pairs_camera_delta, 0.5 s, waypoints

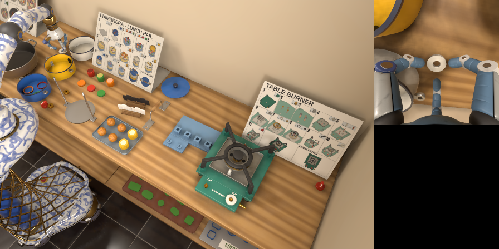R -745 -452 1786, -1 58 81, -63 -63 45, 52, tips 0 -34 134, 29 17 135, -29 17 134. Base. Camera 2079, 1 -58 -81

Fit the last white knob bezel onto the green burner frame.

position x=+0 y=+15 z=+21 rotation rx=+0.4 ry=-0.3 rz=-0.4 grip=+1 thumb thumb_x=+0 thumb_y=+0 thumb_z=+0 index index_x=+0 index_y=+0 index_z=+0 middle middle_x=+0 middle_y=+0 middle_z=+0 | base forward=+0 left=+0 turn_left=+0.0
